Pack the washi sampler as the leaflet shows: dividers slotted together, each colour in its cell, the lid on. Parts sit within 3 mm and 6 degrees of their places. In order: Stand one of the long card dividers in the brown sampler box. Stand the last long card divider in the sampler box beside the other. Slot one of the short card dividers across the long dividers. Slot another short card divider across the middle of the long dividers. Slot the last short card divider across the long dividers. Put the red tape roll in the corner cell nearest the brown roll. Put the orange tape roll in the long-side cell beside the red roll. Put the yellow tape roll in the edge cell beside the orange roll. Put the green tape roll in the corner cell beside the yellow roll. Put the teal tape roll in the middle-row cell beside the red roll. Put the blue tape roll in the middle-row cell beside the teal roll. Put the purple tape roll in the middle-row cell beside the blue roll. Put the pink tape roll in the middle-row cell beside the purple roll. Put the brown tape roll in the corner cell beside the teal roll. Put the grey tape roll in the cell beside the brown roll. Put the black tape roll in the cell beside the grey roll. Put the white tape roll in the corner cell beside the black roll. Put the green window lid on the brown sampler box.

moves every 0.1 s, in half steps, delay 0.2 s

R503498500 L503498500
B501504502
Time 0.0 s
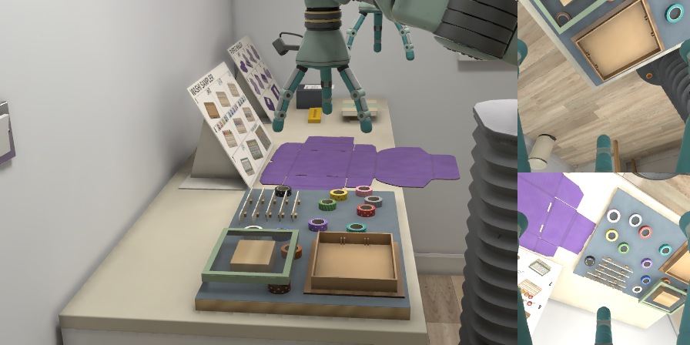C519 R565556625500600500483500401142t500418647i571541647m429541647e599521682 L524567518500600500517500599142t500582647i571459647m429459647e571522467

B504514506
B508528511
B511541515
B513551519
B515557522
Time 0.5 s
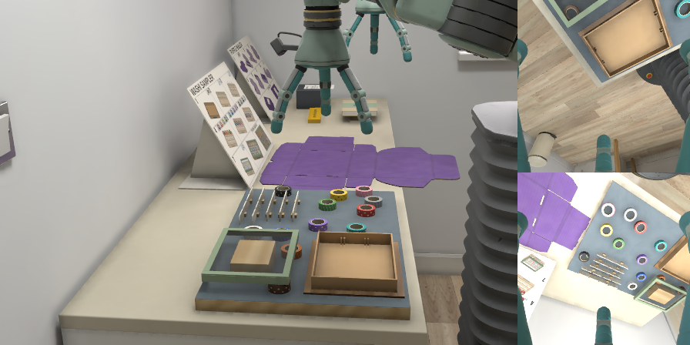C519 R559556614500600499486499401142t500418647i571541647m429541647e590521669 L522566506500600499514501599142t500582647i571459647m429459647e569523454

B516558523
B515556522
B513550520
B511541517
B508530512
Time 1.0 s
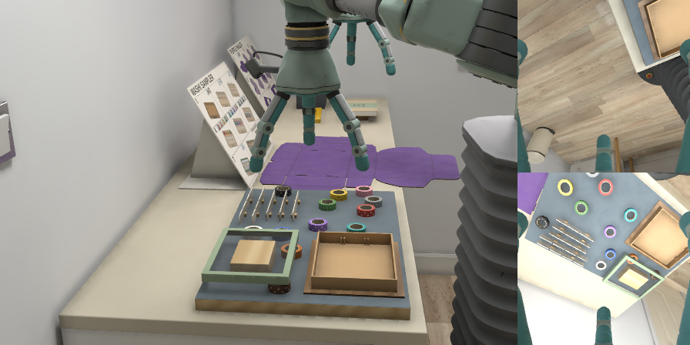C519 R543556575500600500494500400142t500418647i571541647m429541647e571521636 L514568464500600500506500600142t500582647i571459647m429459647e566522419

L504494510 B504516506
hold
hold
hold
hold
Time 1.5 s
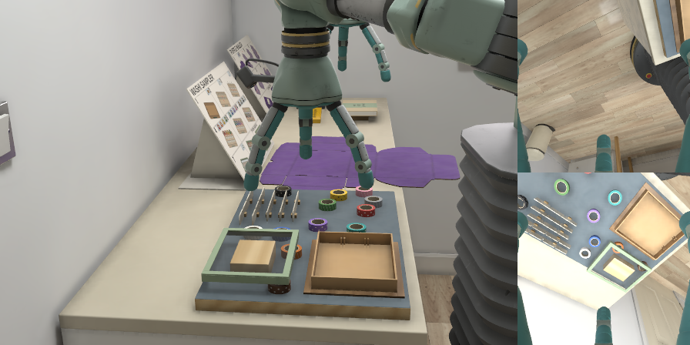C519 R540556566500600500496500400142t500418647i571541647m429541647e566521627 L513567455500600500504500600142t500582647i571459647m429459647e566522410

hold
hold
hold
hold
hold
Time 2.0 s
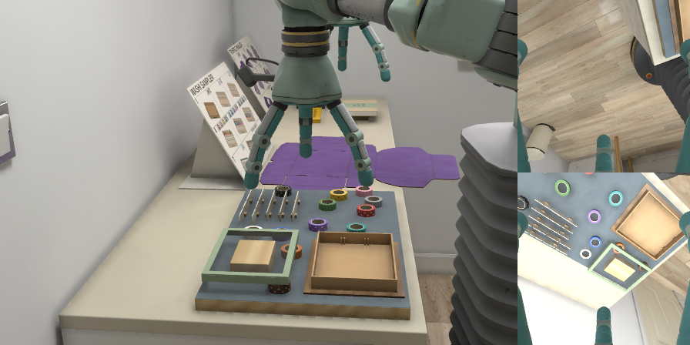C519 R539556565500600500496500400142t500418647i571541647m429541647e566521626 L513567454500600500504500600142t500582647i571459647m429459647e566522410

hold
hold
Rt500501500i499500500m501500500
R499502501500496500500t500509500i492496500m508496500
R494506506500494500500t500512500i490494500m510494500
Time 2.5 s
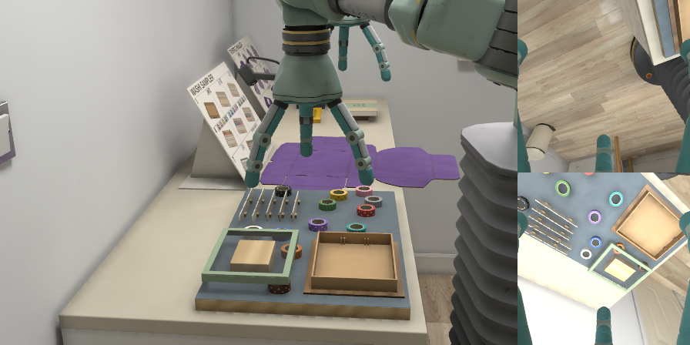C519 R539556566500600500496500400142t500418647i571541647m429541647e566521626 L513567455500600500504500600142t500582647i571459647m429459647e566522410

R490512510500490500500t500511500i491494500m509494500
R485518513500486500500t500508499i491495499m509495499
R479526516500480500500t500506500i491495500m509495500
R474532519500476500500t500505500i491495500m509495500
R472538520500474500500t500506500i490494500m510494500
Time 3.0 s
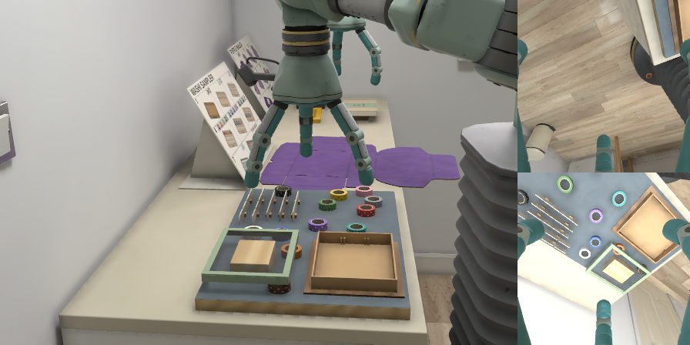C519 R536560568500600500505500400113t500434647i555532647m445532647e566523627 L513567455500600500504500600142t500582647i571459647m429459647e566522410

R471538522499474501500t500507500i490494500m510494500
R471540522499474501500t500508500i490494500m510494500
R471538522499474501500t500508500i490494500m510494500
R471540522501472501500t500508500i490494500m510494500
R471540522501472501500t500508500i490494500m510494500
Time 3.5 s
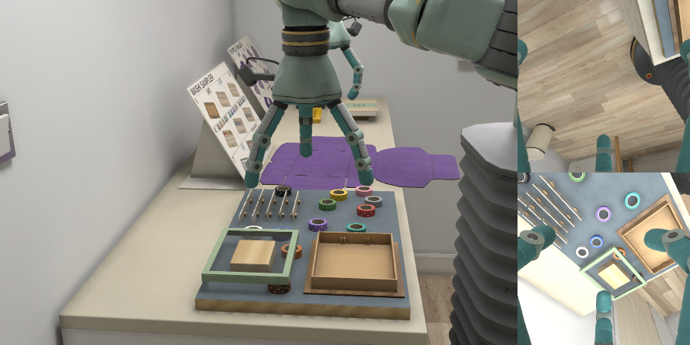C519 R529569572500600500525500403084t500445647i541524647m459524647e566528630 L513567455500600500504500600142t500582647i571459647m429459647e566522410

R471540519501474501500t500508500i489494500m511494500
R471540519500474500500t500512500i489494500m511494500
R469542521500474500500t500512500i489494500m511494500
R471542522500472500500t500512500i489494500m511494500
R471542522499472501500t500512500i489493500m511493500
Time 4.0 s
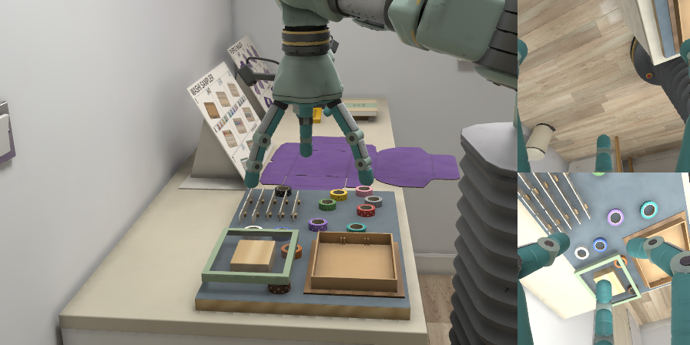C519 R522579577501600500545500411050t500460647i525515647m475515647e565532630 L513567455500600500504500600142t500582647i571459647m429459647e566522410

R472542520499474501500t500513500i495497500m505497500
R469542521499474501500t500513500i495497500m505497500
R469542521501474501500t500512500
R469544521501474501500t500507497i487493494m513493494
R471544519501474501500t500503499i499499499m501499499
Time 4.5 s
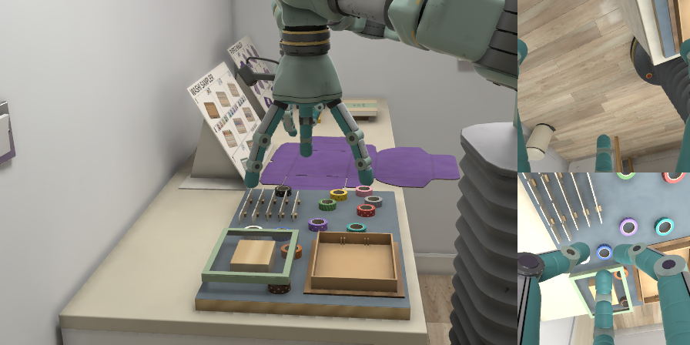C519 R514589581500600500563500423021t500480647i515509647m485509647e564537631 L513567455500600500504500600142t500582647i571459647m429459647e566522410

R472544520500472500500t500502500
R471544522499472501500
R471542522499474501500t500501501
R471542522500474500500
R471542519501474501500
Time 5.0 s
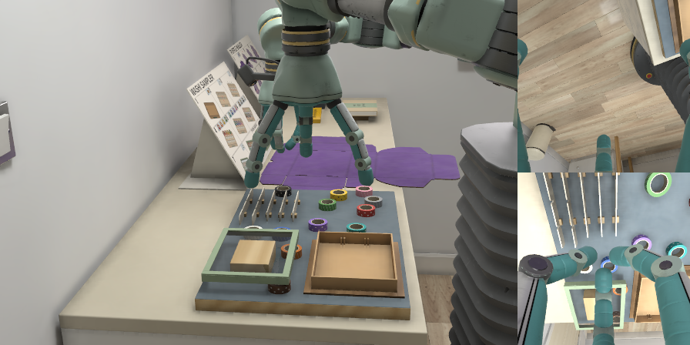C519 R507600586500600500578500438016t500484646i514508646m486508646e562542630 L513567455500600500504500600142t500582647i571459647m429459647e566522410

R471542519501472501500
R471540519500472503500
R469540521499474501500
R471540522500474500500
R471540522500474500500
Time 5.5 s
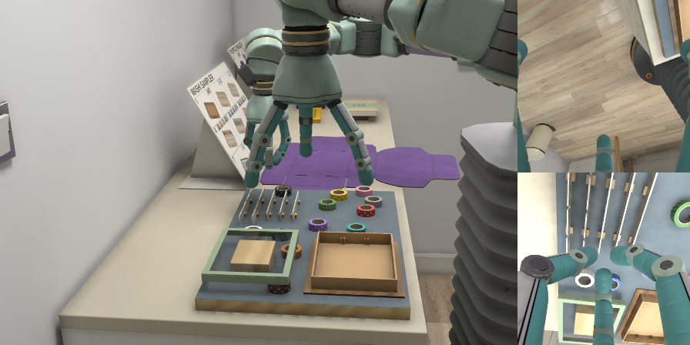C519 R499610590500600500590500456016t500484647i514508646m486508646e560547627 L513567455500600500504500600142t500582647i571459647m429459647e566522410

R471540519501472501500
R471540519500474503500
R474540519500474503500
R475540518500478500500
R481540515500482500500
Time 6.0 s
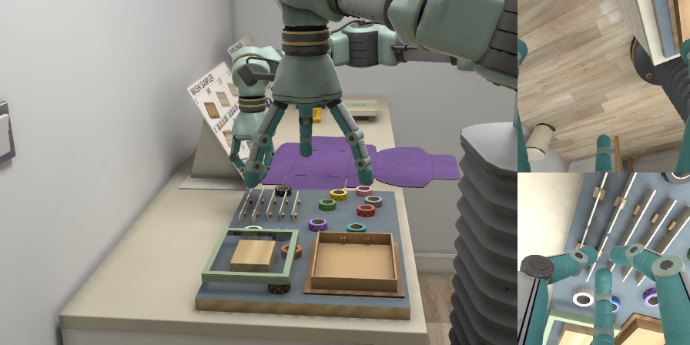C519 R492619595500600500597500476016t500484647i514508646m486508646e557552623 L513567455500600500504500600142t500582647i571459647m429459647e566522410

R488538510500488500500
R493532507500492503500
R497522503
R500514503
R503506500500498500500
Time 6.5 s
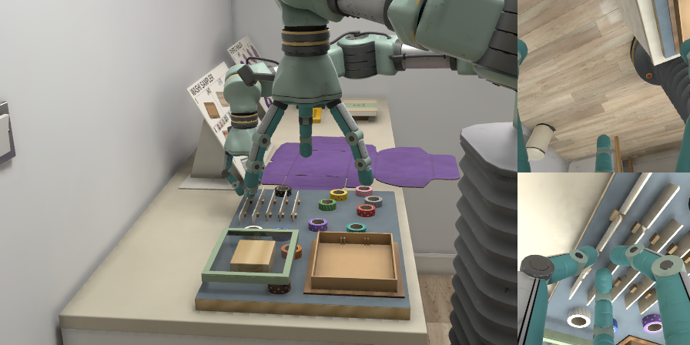C519 R488628597500600500599500485016t500484647i514508646m486508646e555557619 L513567455500600500504500600142t500582647i571459647m429459647e566522410

R503502500
hold
hold
hold
hold
hold
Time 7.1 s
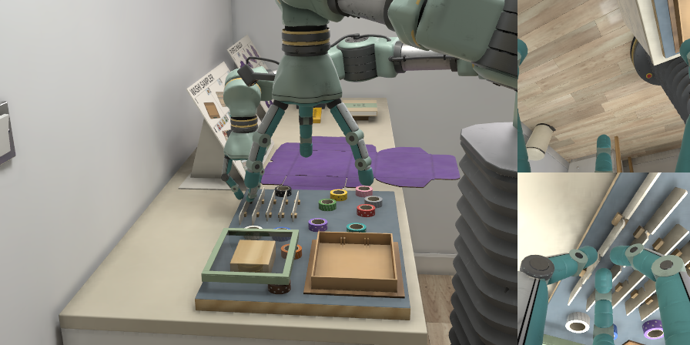C519 R488629597500600500599500486016t500484647i514508646m486508646e555558619 L513567455500600500504500600142t500582647i571459647m429459647e566522410

R506494500
hold
hold
R504496501
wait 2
R504508501
R504518501
R506524500
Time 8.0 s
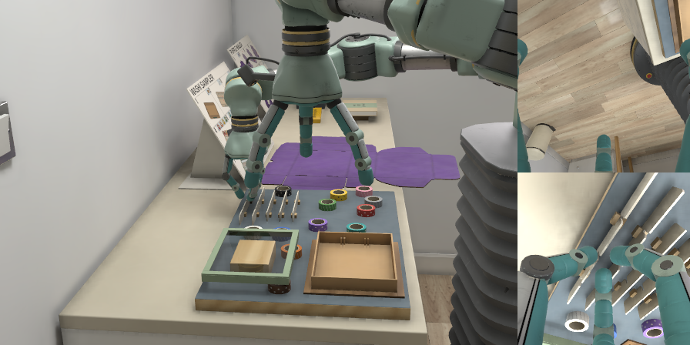C519 R488629597500600500599500486016t500484647i514508646m486508646e555558619 L513567455500600500504500600142t500582647i571459647m429459647e566522410

R504520498
R503510500
hold
hold
hold
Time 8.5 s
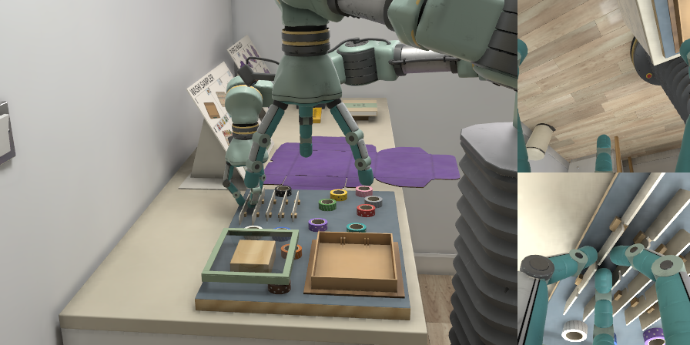C519 R489633597500600500599500486016t500484647i514508646m486508646e555560619 L513567455500600500504500600142t500582647i571459647m429459647e566522410

Rt500505500i496498501m504498501
hold
Rt500505500i496498500m504498500
Rt500505500i494497500m506497500
Rt500501500
Ri495497499m505497499
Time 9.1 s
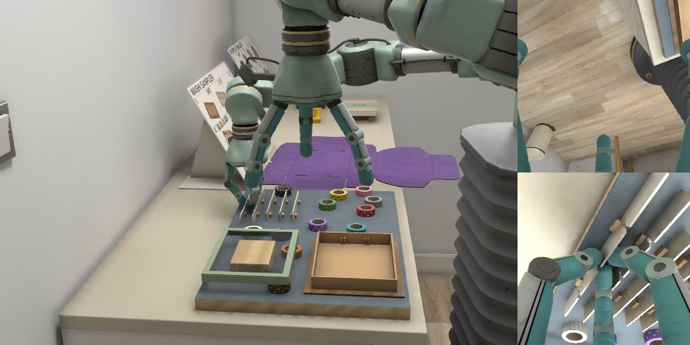C519 R489633597500600500599500486006t500489647i510506647m490506647e555560619 L513567455500600500504500600142t500582647i571459647m429459647e566522410

Rt500505498i496497497m504497497
Rt500511495i491494494m509494494
Rt500515492i485491489m515491489
Ri484490489m516490489
R506494500t500514492
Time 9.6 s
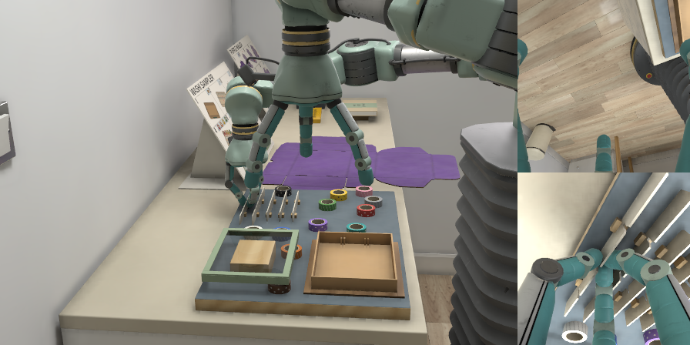C519 R489633597500600500599500486000t500491647i506504646m494504646e555560619 L513567455500600500504500600142t500582647i571459647m429459647e566522410

R506484500
R506472500
R504462498
R507462493
R514470483
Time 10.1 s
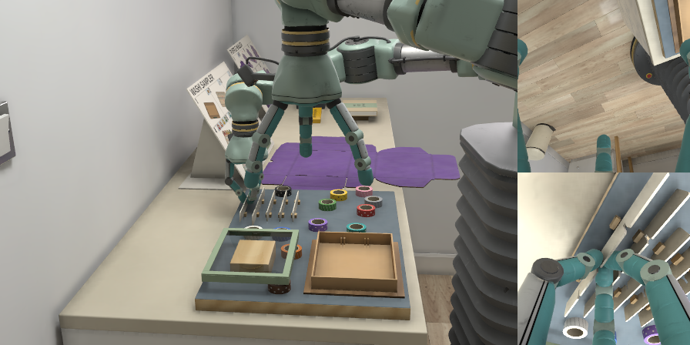C519 R489630597500600500599500486000t500491647i506504646m494504646e555558620 L513567455500600500504500600142t500582647i571459647m429459647e566522410

R527478457500498500500
R545480427
R558480404500496500500
R565482394500494500500
R565486391500494500500
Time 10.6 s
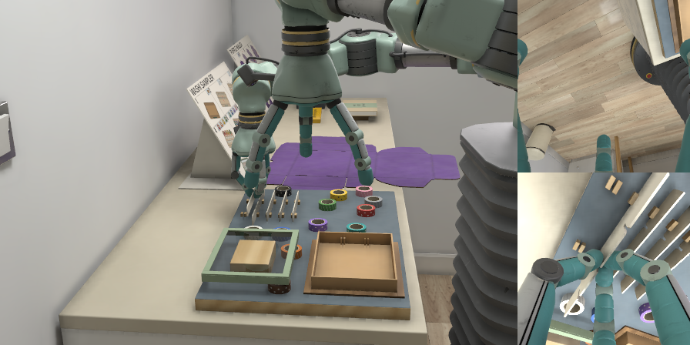C519 R496625586500600500599500487000t500491647i506504646m494504646e556555622 L513567455500600500504500600142t500582647i571459647m429459647e566522410

R565492391500494500500
R564496392500494500500
R564498392500494497500
R564498392499494499500
R564498392499494499500
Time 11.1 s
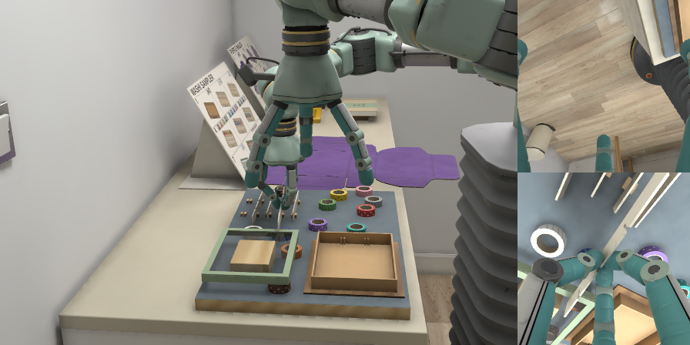C519 R510623561499600501600501492000t500491647i506504646m494504646e554554616 L513567455500600500504500600142t500582647i571459647m429459647e566522410

R565500394500494500500
R565502394500494500500
R565502394500494500500e476524427
R565504394499494499500e477524420
R556504407
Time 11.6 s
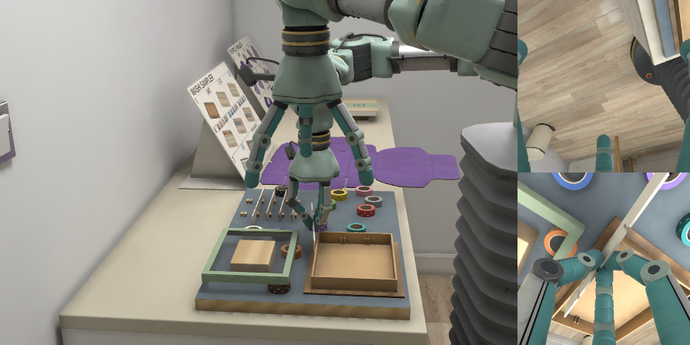C519 R525624537500600501600500497000t500491647i506504646m494504646e548557603 L513567454500600500504500600142t500582647i571459647m429459647e566522410

R541506431
R526506461500498500500
R515502484
hold
hold
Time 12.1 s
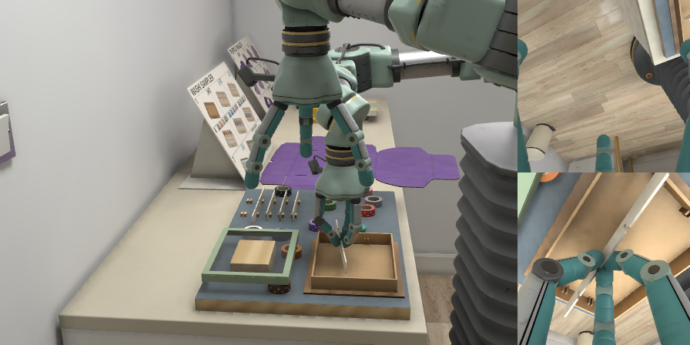C519 R533625522500600501600500499000t500491646i505504646m495504646e546559592 L513567454500600500504500600142t500582647i571459647m429459647e566522410

hold
R501498501
hold
hold
R500498503
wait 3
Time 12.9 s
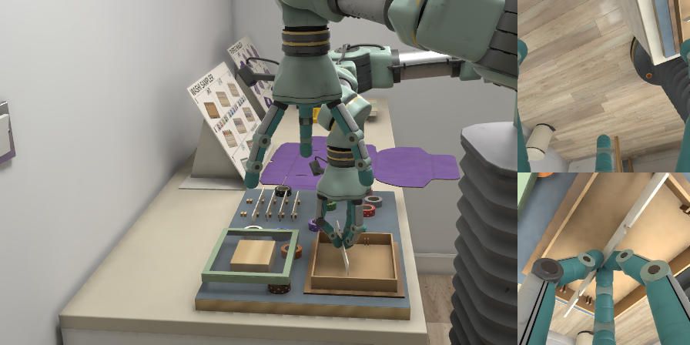C519 R533625522500600501600500499000t500491646i505504646m495504646e546560591 L513567454500600500504500600142t500582647i571459647m429459647e566522410

R502502504497500503500
R503506506
R504508504496506502500
R503508503497512500500
R501506501499518501500
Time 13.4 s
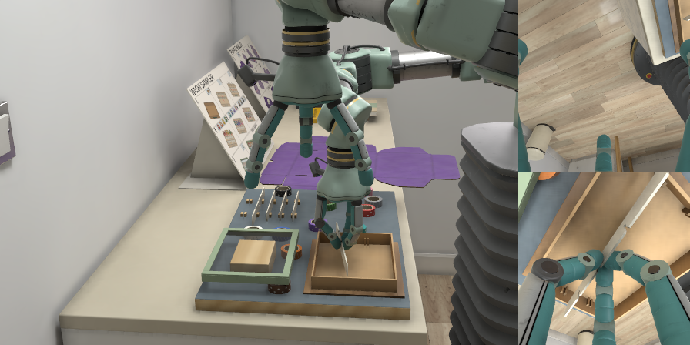C519 R533627523499600499600501498000t500491646i505504646m495504646e546561592 L513567454500600500504500600142t500582647i571459647m429459647e566522410

R501504501500520500500
R503502500500516500500
R504502501500510500500
R504502501
R503502503
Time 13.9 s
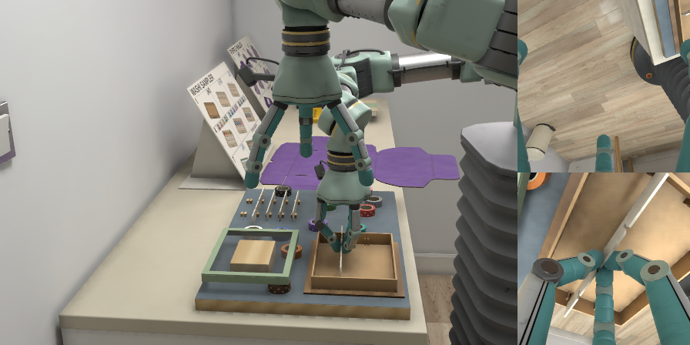C519 R533628523499600499599501487000t500491646i505504646m495504646e546563592 L513567454500600500504500600142t500582647i571459647m429459647e566522410

R501506501
R501508501
hold
hold
hold
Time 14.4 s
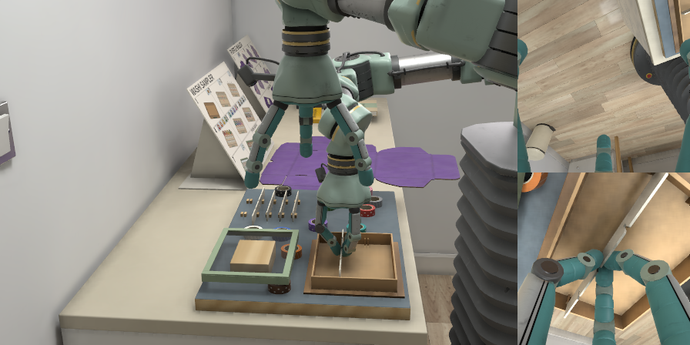C519 R533630523499600499599501486000t500491646i505504646m495504646e546564592 L513567454500600500504500600142t500582647i571459647m429459647e566522410

R503498503499500501500
hold
R503496503
R504496501500498500500
R504496501500496500500
R504498501
